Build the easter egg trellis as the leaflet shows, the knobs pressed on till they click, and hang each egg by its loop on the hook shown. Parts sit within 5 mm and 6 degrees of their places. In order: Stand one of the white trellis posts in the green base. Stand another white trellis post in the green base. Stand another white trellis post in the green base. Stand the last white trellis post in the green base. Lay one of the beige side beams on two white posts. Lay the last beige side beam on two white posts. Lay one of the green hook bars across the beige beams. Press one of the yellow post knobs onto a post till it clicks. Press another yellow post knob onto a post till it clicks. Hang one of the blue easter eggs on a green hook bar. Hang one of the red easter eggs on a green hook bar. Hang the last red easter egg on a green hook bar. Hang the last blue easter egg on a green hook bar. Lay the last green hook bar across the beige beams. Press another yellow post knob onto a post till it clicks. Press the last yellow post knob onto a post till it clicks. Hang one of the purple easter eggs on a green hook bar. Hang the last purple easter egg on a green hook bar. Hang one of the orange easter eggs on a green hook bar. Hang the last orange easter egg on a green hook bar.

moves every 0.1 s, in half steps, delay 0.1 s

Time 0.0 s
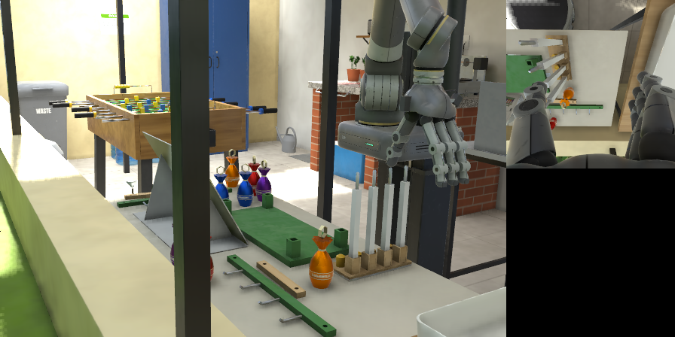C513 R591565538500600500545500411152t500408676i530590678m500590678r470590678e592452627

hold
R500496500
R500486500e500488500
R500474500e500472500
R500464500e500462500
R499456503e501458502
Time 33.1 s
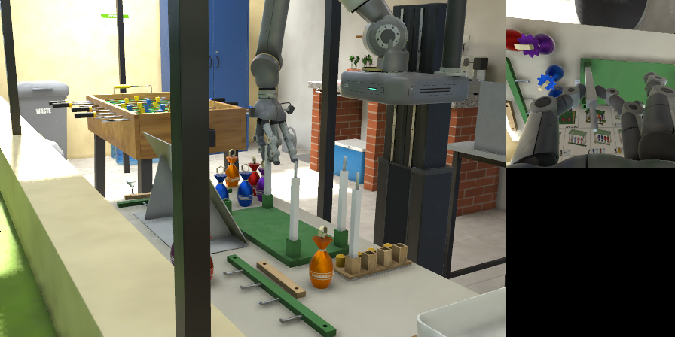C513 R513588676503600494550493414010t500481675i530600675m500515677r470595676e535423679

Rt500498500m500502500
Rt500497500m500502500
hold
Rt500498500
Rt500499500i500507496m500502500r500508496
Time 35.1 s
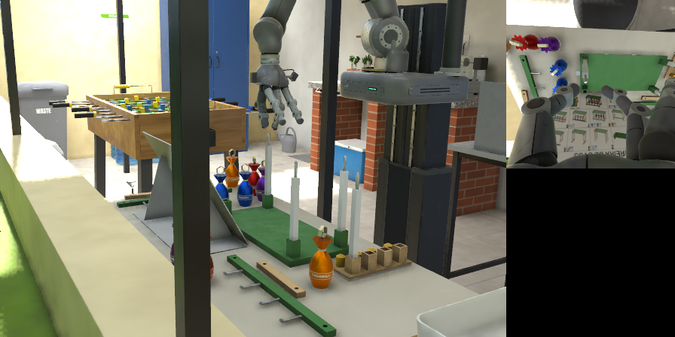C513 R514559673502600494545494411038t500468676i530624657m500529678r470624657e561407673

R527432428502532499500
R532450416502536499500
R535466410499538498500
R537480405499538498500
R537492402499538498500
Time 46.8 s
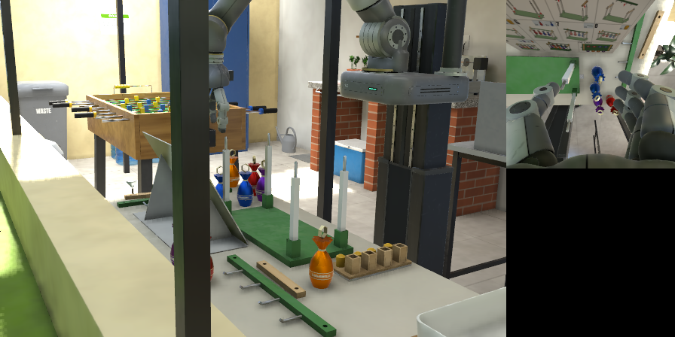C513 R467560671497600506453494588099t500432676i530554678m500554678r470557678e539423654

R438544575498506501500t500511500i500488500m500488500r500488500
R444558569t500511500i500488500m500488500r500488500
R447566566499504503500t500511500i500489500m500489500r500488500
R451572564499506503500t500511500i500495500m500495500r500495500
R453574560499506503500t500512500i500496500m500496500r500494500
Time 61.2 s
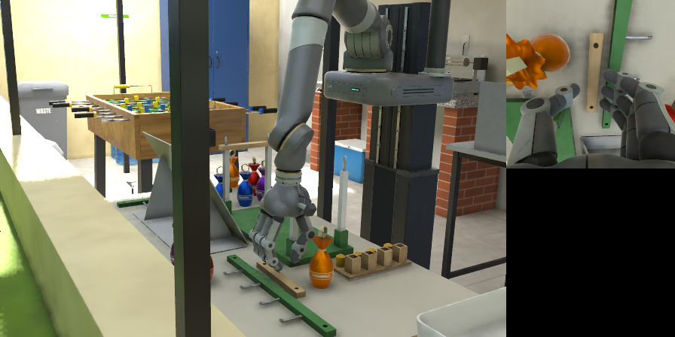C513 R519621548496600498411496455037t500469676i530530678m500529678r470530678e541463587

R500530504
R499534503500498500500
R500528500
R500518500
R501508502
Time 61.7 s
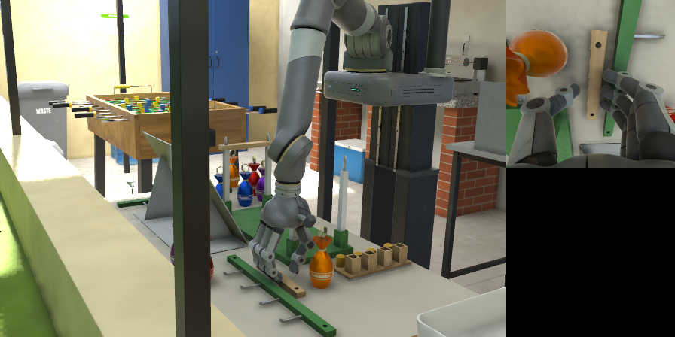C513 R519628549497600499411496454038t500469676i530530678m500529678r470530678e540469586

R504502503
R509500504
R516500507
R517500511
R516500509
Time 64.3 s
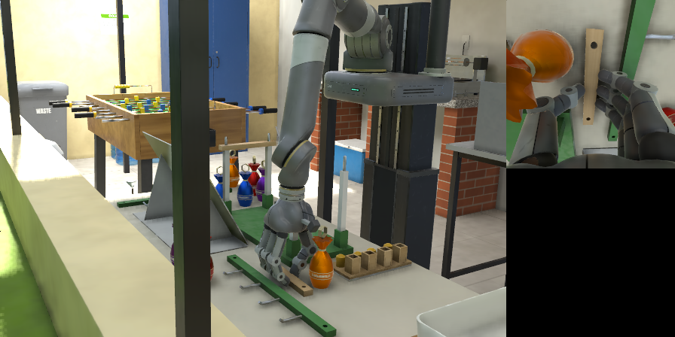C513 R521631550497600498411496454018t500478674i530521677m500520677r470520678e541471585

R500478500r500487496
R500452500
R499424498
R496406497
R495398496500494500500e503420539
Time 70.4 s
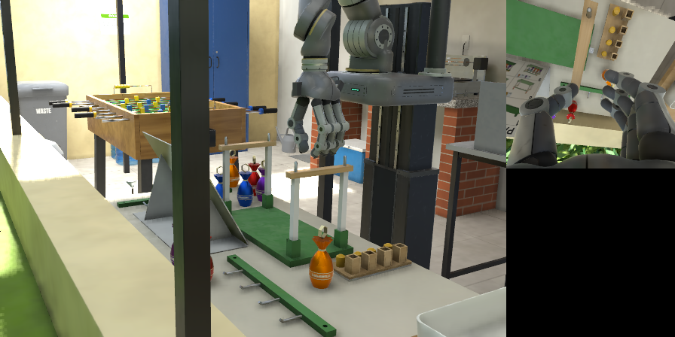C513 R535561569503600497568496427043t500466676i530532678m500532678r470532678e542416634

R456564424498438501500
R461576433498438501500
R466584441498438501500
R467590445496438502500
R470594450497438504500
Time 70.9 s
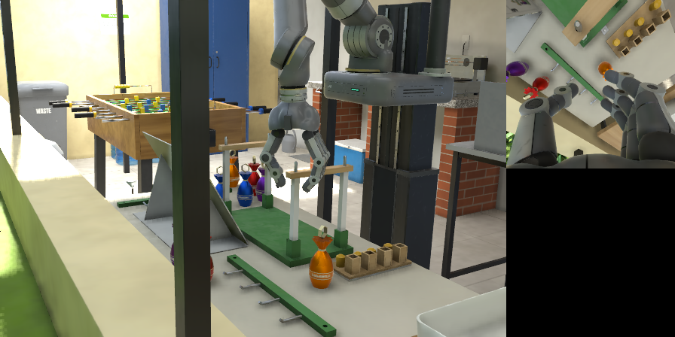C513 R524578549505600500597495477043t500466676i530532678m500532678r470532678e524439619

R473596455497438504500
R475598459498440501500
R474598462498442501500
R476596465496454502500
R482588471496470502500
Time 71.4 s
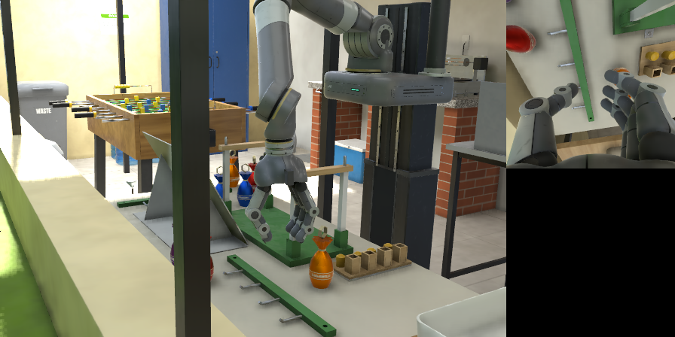C513 R516605536505600503594495535043t500466676i530532678m500532678r470532678e516467606

R489568481496484502500
R494546489496492502500
R496522497
hold
hold
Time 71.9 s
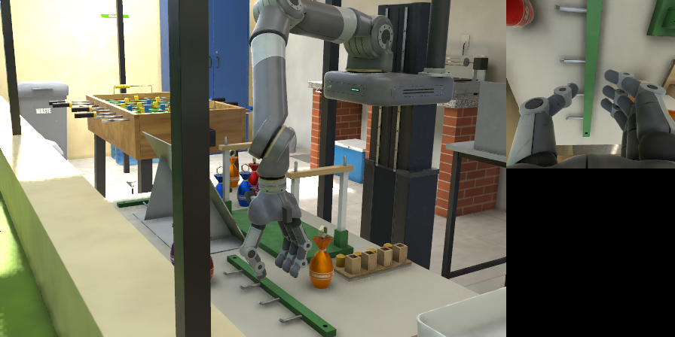C513 R513621532504600502587496549043t500466676i530532678m500532678r470532678e515483601

hold
R503522501
R504546500
R504550498
R502538499
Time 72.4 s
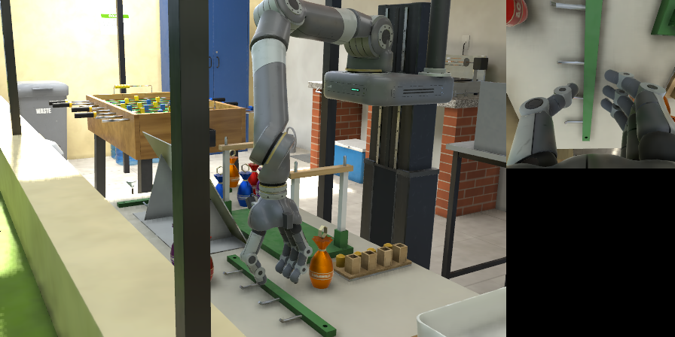C513 R513626532504600502587496549043t500466676i530532678m500532678r470532678e516486600

R501520502
R498506501
hold
Rt500499500
Rt500504500i500496500m500496500r500496500
Rt500511500i500488500m500488500r500488500
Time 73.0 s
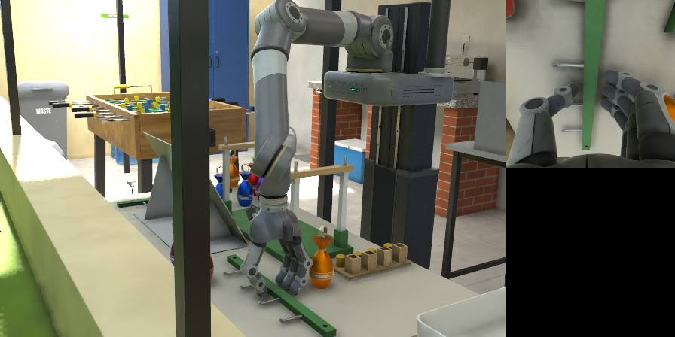C513 R513631532503600501587497549042t500466676i530532678m500532678r470532678e516490599

Rt500511500i500488500m500488500r500488500
Rt500512500i500489500m500489500r500489500
Rt500506499i500497499m500497499r500497499
Rt500513495i500493497m500493497r500494497
R501500502t500522490i500489495m500489495r500489495
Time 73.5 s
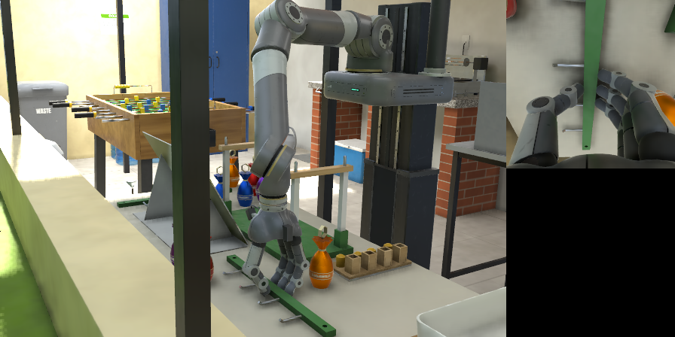C513 R513631532503600501587497549021t500476676i530520679m500520678r470520678e516490599

R501478502502502499500t500523490i500488496m500488496
R497450504502504499500t500523490i500487496m500488496r500488496
R487422514500512500500m500487496
R478406526500524500500
R469404535500540500500
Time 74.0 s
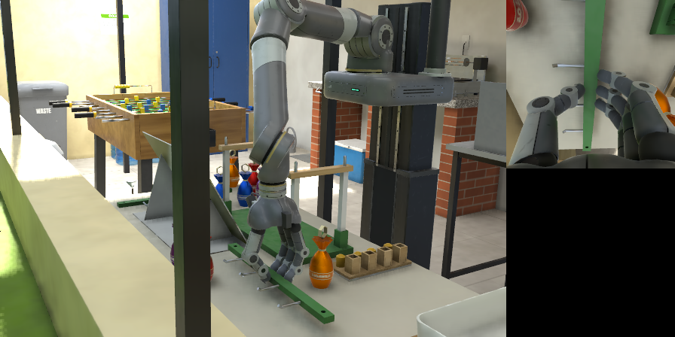C513 R512621533503600501589496545018t500478675i530519678m500519677r470519677e515482601

R464410543502554499500e484422550
R465420544501560497500
R465430544501562497500
R465434544502564499500
R468436545502564499500
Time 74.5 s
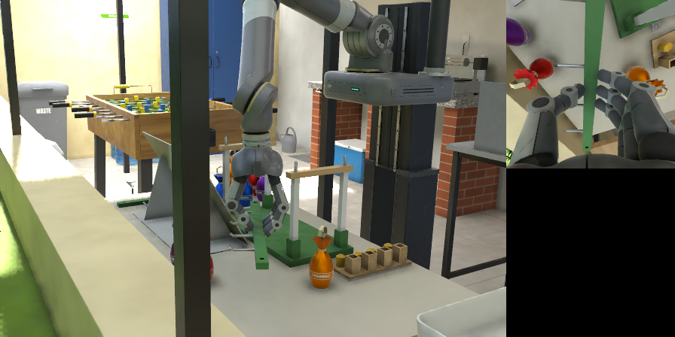C513 R503598544504600499600496497018t500478675i530519678m500519678r470519677e512460614

R469438547502564499500
R469438547502564499500
R471436548502562499500
R472438549502562499500
R475436550500564500500
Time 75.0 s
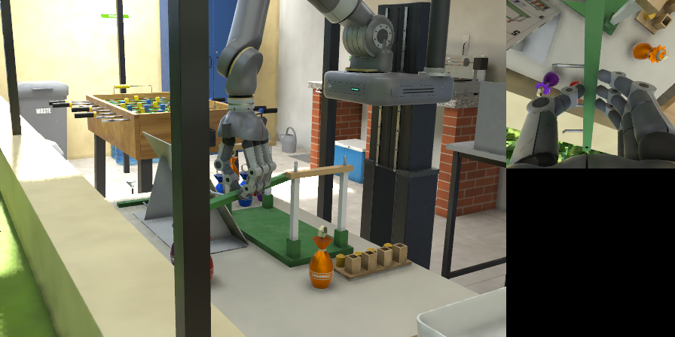C513 R494580557503600497579496439018t500478675i530519678m500519678r470519677e516442626

R479436553500564500500
R485436552501562497500
R491436550501562497500
R498436554502562499500
R503436555502562499500
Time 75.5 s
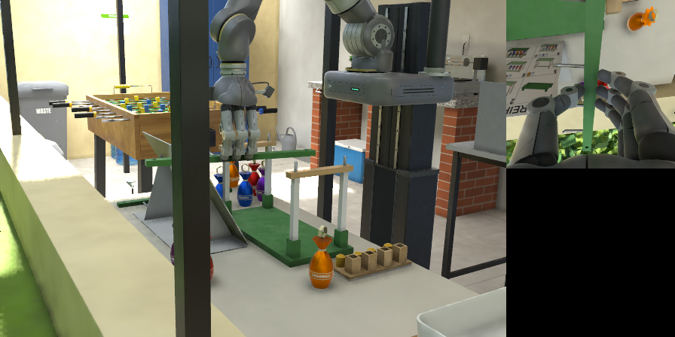C513 R489562571501600495529495404018t500478675i530519678m500519678r470519677e525426637

R513438557502564499500
R518444558502564499500
R525452562500562500500
R528460567500562500500
R529476573502564499500
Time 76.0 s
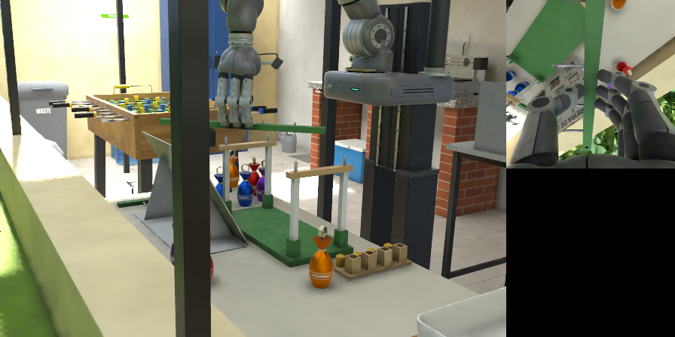C513 R493546587498600495467495406018t500478675i530519678m500519678r470519677e543412646

R531494577501562497500
R531518581501560497500
R527542583502556499500
R519562567502542499500
R512572546500526500500
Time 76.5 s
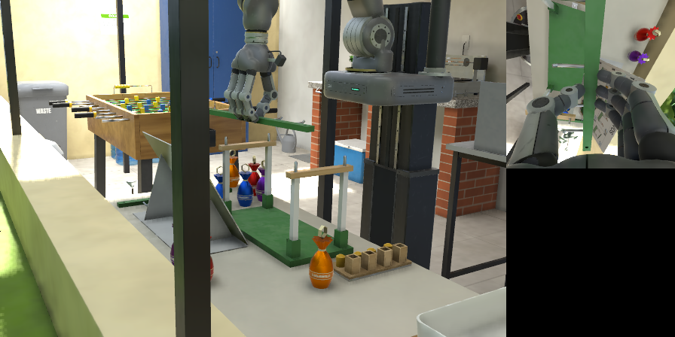C513 R501548609497600497420495440018t500478675i530519678m500519678r470519677e555405653

R506564524500514500500
R503544510
R502520504
hold
hold
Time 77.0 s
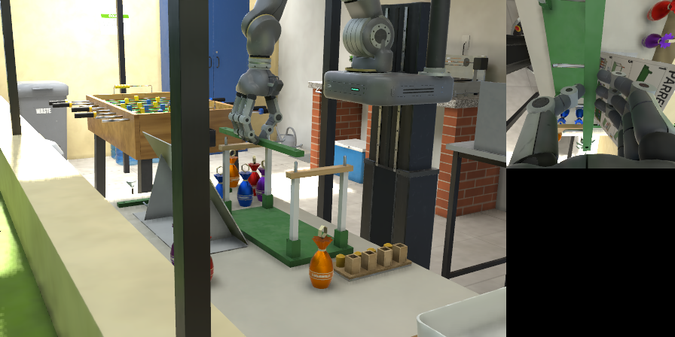C513 R503562616497600497413496451018t500478675i530519678m500519678r470519677e546409650

R500500500
hold
R502502499
R503504501
R503508501
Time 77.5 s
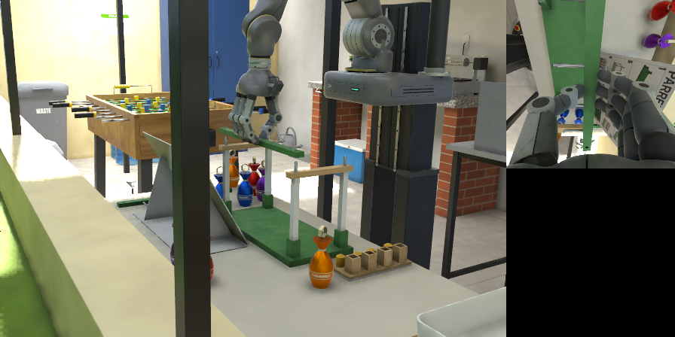C513 R503562616496600497413496451018t500478675i530519678m500519678r470519677e546409649

R503514501
R500520500
R500526500
R500528500
R500530500
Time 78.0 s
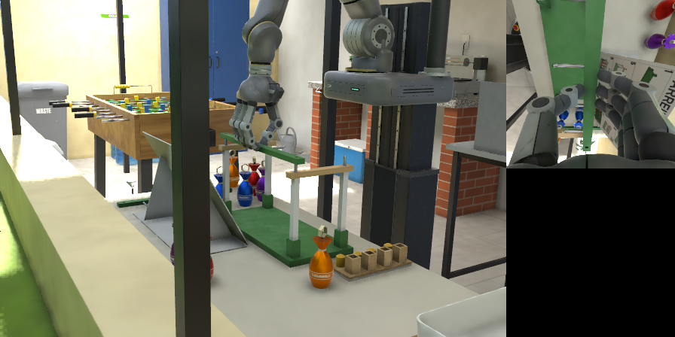C513 R503567616497600497413496451018t500478675i530519678m500519678r470519677e543411647

R500524500
hold
hold
hold
hold
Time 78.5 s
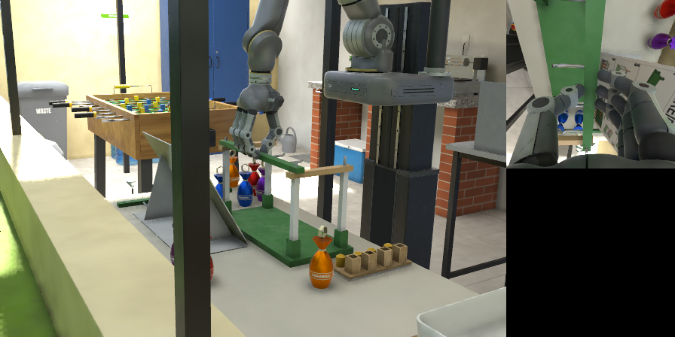C513 R503572616496600497413496451018t500478675i530519678m500519678r470519677e539414645

R500502500t500514495i500494498m500491497r500496500
Rt500499504i500511504m500510504r500521507
Rt500465509i500562503m500536507r500559504
Rt500440505i500591487m500558503r500584490
Rt500441499i500580479m500551499r500571481
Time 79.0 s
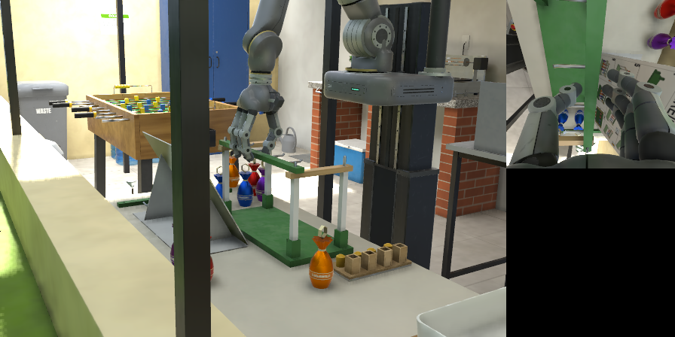C513 R503572616496600497413496451055t500463682i530556685m500541684r470557685e539414645

Rt500456492i500540482m500537493r500549476
Ri500516489m500519494
Rt500491497i500512490r500514489
Rt500495498i500509493
Rt500496497m500498500r500489509
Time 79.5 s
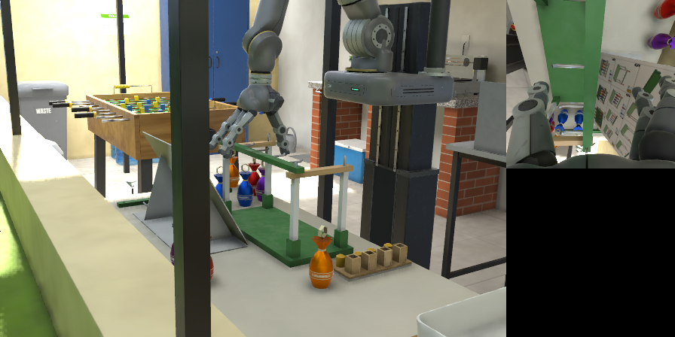C513 R503572616496600497413496451152t500410677i530620660m500590678r470623659e539414645

Rt500510503i500503497m500484505
Rt500524508i500503498m500484505r500486510
Rt500524507m500484504r500486509
Rt500520505m500484503r500486509
Rt500513502m500484502r500485508
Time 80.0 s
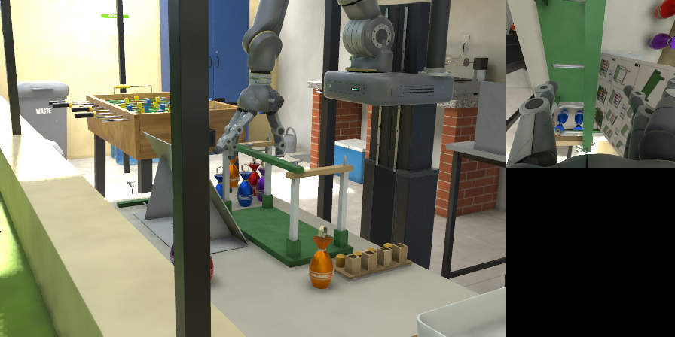C513 R503572616496600497413496451115t500432683i530626655m500569683r470599676e539414645

Rt500510501i500501499m500484502r500485507
Rt500509500i500501499m500484501r500484507
Rt500509500m500484500r500484506
Rt500509500i500501499m500486500r500484505
Rt500510499m500490499r500484505
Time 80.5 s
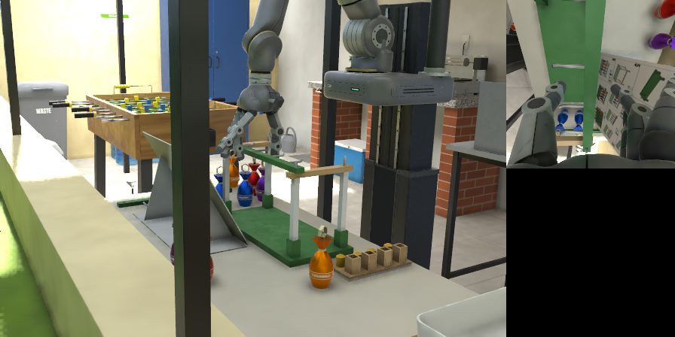C513 R503572616496600497413496451080t500443684i530626656m500547685r470579685e539414645

Rt500510498m500492498r500483504
Rt500510498r500483503
R500488500t500510497m500495498r500483503
R498464501t500510497m500495498r500483502
R505442493t500510496m500495498r500483501
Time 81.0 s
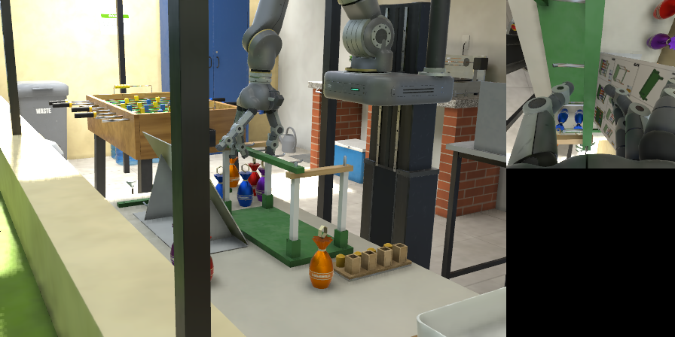C513 R503570616496600497413496451054t500458682i530626656m500536683r470554691e540413645

R520428478502498499500t500510496m500495498r500483500
R537430459503494501500t500509496m500495498r500483499
R553442439503490501500t500505497m500495497r500483499
R564462426505488502500r500483498
R569480419505484502500r500483497
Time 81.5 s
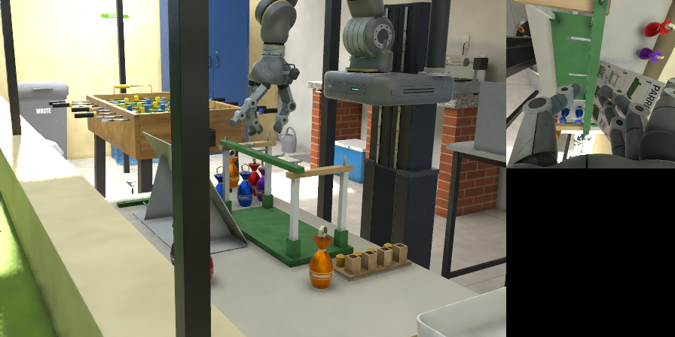C513 R513553605495600499416495447034t500471676i530626656m500528679r470527690e556405650

R570498416505480502500r500488497
R569510419504480503500r500491497
R570524420504480503500r500493497
R571534425504480503500r500493497
R569548430504482503500r500493497
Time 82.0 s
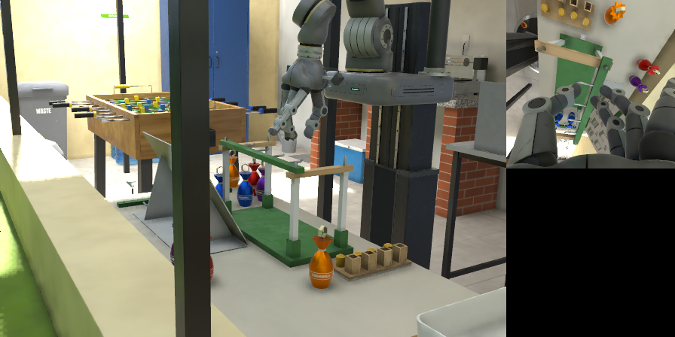C513 R532555583492600503427496432032t500471676i530626656m500527678r470509686e560407639

R565560439502482504500r500493497
R560572447502480504500r500494497
R553582455502480504500r500495497e500552413
R544590464502480504500r500496497
R534598475502480504500r500496497
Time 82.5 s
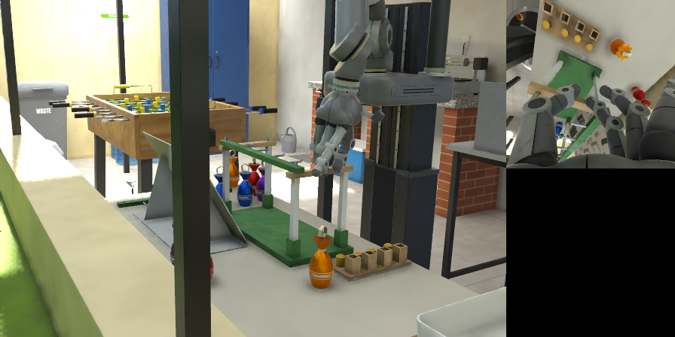C513 R549574568488599505441497419032t500471676i530626656m500527678r470500681e560418615

R526602481500482504500r500496497
R518604488500482504500r500496497
R512602493500486504500r500496497
R507596496500490504500r500496497
R503580496499494503500r500496497
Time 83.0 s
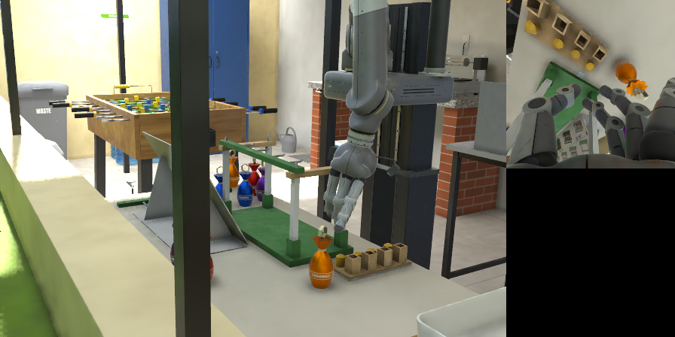C513 R555603563484598506454498411032t500471676i530626656m500527678r470494676e567439592

R500558500498496501500r500497497
R496532502r500497497
R498512501r500497497
Rr500497497
Rr500498497
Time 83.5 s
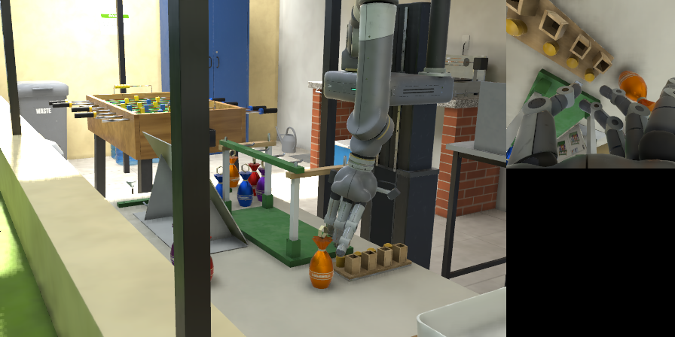C513 R555614563483598505457497410032t500471676i530626656m500527678r470489672e572451583

Rr500498497
Rr500505500
Rr500497496
Rr500496495
Rr500494494
Rr500496495
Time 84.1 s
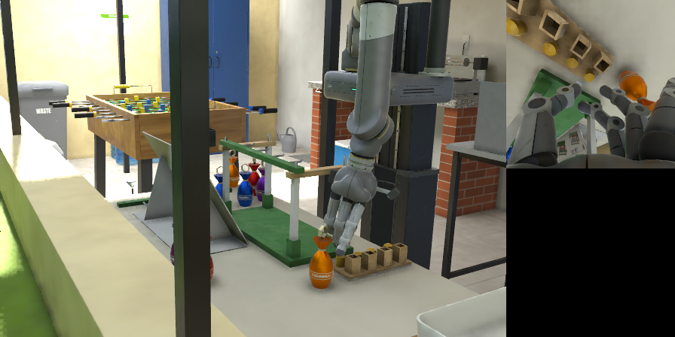C513 R555614563483598505457497410032t500471676i530626656m500527678r470486666e572450583

Rr500497495
Rr500497495
Rr500497495
Rr500497495
Rr500497495
Rr500498495
Rr500498495
Rr500498495
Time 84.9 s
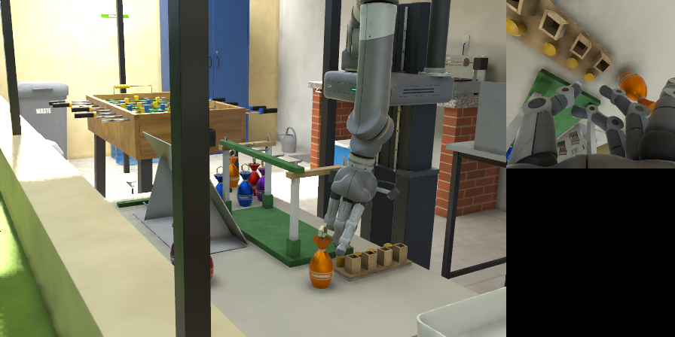C513 R555614563483598505457497410032t500471676i530626656m500527678r470477652e572450583

R500514500r500499495
R500540500r500499495
R500556500r500499495
R498554501r500499495
R499536503r500499495
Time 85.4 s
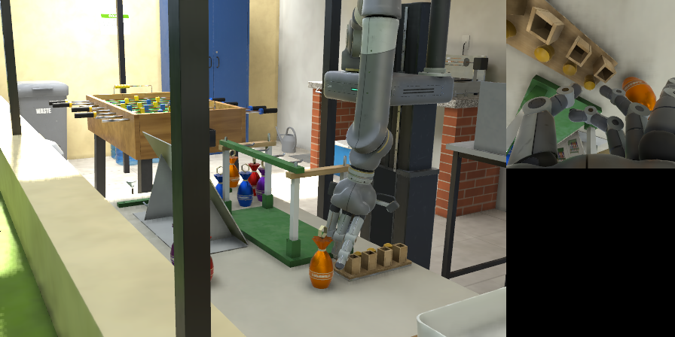C513 R555623563483598505457497410032t500471676i530626656m500527678r470475644e574457579

R500514500r500499495
R500502500r500499495
Rr500499495
Rr500499495
Rt500504500m500493501r500500495
